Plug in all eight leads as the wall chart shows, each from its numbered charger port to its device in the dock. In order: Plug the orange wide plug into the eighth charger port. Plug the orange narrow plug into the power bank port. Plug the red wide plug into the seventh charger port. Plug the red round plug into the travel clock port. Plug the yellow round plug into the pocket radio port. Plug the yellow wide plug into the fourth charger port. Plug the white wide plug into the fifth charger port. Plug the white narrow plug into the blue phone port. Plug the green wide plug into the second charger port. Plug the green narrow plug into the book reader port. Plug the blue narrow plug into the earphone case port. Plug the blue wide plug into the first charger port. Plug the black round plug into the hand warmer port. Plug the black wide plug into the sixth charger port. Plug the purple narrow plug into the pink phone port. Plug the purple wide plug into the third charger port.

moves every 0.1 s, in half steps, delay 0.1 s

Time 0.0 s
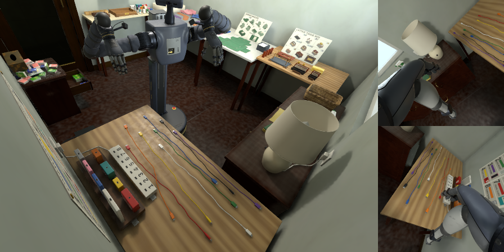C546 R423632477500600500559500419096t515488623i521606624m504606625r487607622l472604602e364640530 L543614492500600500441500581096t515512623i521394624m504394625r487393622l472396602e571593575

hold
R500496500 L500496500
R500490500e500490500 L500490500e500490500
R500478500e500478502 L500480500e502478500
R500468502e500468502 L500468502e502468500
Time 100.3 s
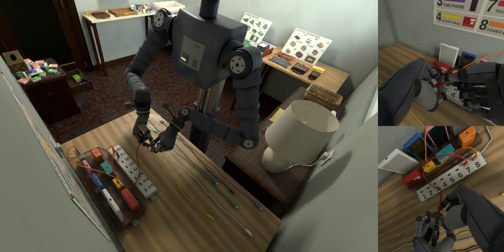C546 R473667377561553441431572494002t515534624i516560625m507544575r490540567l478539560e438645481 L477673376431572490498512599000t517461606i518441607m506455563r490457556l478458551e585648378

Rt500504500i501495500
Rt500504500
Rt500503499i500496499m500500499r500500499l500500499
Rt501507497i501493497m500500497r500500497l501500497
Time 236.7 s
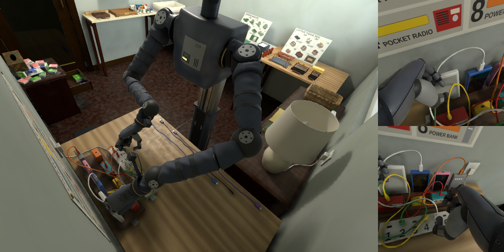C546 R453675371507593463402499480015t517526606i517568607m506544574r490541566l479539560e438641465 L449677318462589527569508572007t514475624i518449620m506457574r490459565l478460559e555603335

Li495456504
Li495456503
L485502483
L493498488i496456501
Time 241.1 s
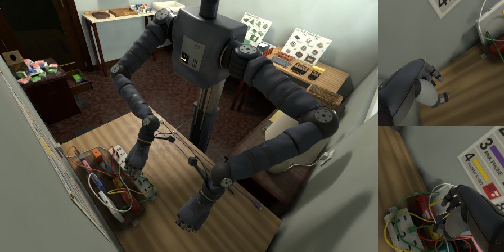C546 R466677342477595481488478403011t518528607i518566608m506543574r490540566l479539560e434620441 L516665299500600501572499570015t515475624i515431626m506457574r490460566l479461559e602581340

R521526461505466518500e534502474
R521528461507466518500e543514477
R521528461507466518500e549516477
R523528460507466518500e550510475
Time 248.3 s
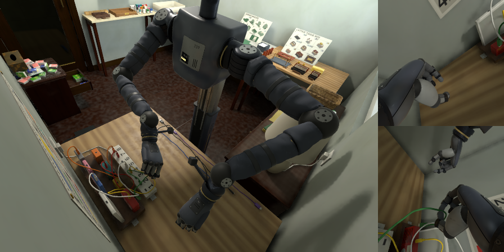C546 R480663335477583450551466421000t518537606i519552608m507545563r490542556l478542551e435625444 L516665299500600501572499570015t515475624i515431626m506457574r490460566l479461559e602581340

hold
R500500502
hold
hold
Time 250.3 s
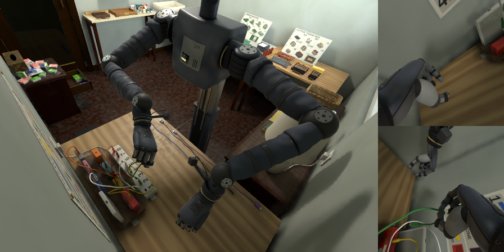C546 R475641333477583450551466421000t518537606i519552608m507545563r490542556l478542551e426611441 L516665299500600501572499570015t515475624i515431626m506457574r490460566l479461559e602581340

hold
hold
hold
hold
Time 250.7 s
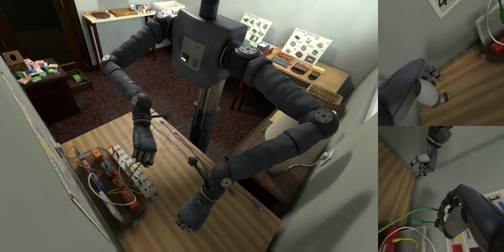C546 R475641333477583450551467421000t518537606i519552608m507545563r490542556l478542551e426610441 L516665299500600501572499570015t515475624i515431626m506457574r490460566l479461559e602581340

hold
hold
hold
hold
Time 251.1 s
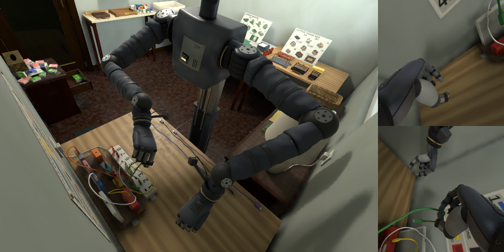C546 R475641333477583450551467421000t518537606i519552608m507545563r490542556l478542551e426611441 L516665299500600501572499570015t515475624i515431626m506457574r490460566l479461559e602581340

hold
hold
hold
R510502529502510496500
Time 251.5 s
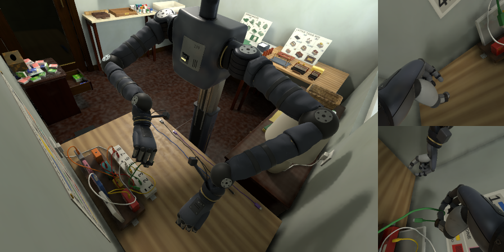C546 R475641333477583450551467421000t518537606i519552608m507545563r490542556l478542551e426611441 L516665299500600501572499570015t515475624i515431626m506457574r490460566l479461559e602581340

R518502561505520490500
R526502585507530486500
R526502593507534486500
R526504596509534485500e514546531
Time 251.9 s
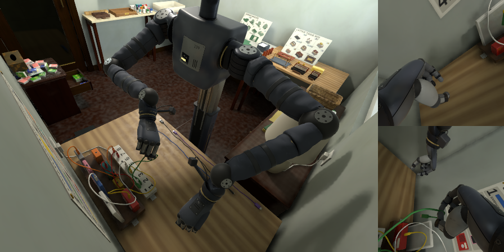C546 R478642344476586456538466414000t518537606i519552608m507545563r490543556l478542551e427618446 L516665299500600501572499570015t515475624i515431626m506457574r490460566l479461559e602581340

R522506595509536485500e514540527
R510510592509536485500
R498516588509536485500
R481520583509536485500
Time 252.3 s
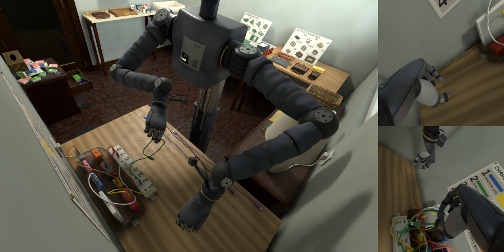C546 R482643365476591467512468406000t518537606i519552608m507545563r490543556l478542551e429627453 L517665299500600501572499570015t515475624i515431626m506457574r490460566l479461559e602581340

R467526580511536485500
R457532577511534485500
R453534575509534485500e490520567
R451534575509536485500e489516571
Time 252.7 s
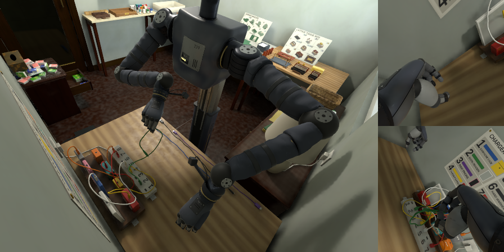C546 R476649382480596478484475404000t518537606i519552608m507545563r490543556l478542551e430635465 L516665299500600501572499570015t515475624i515431626m506457574r490460566l479461559e602581340

R451534575509536485500e493514573
R451534575509536485500e495512574
R451534575509534485500e493506577
R451536573509534485500e495502576
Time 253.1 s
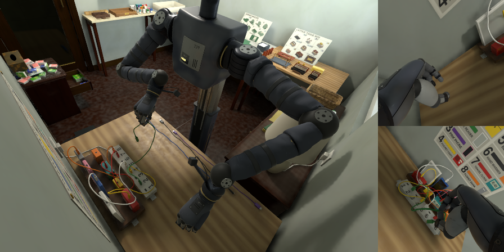C546 R466656398486598488458484411000t518537606i519551608m507545563r490543556l478542551e428638480 L516665299500600501572499570015t515475624i515431626m506457574r490460566l479461559e602581340

R450538569509534485500e497498576
R454542565509530487500e497492576
R458548559507524490500e495484576
R459558551504516494500
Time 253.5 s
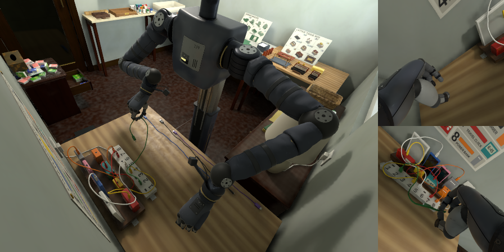C546 R455664413495600497436495423000t518537606i519551608m507545563r490543556l478542551e427637497 L516665299500600501572499570015t515475624i515431626m506457574r490460566l479461559e602581340

R461564545502510496500
R466566536502506496500
R474564528502506498500
R489560513
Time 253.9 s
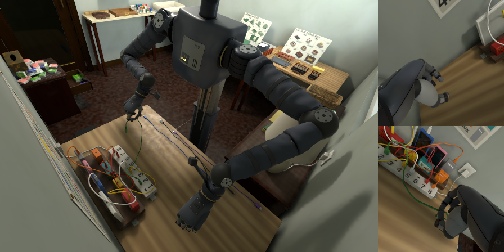C546 R447677423499600499430499429000t518537606i519551608m507545563r490543556l478542551e426633512 L516665299500600501572499570015t515475624i515431626m506457574r490460566l479461559e602581340

R504554498
R515548485500500500500
R521544477e516526475
R524540474e516526471
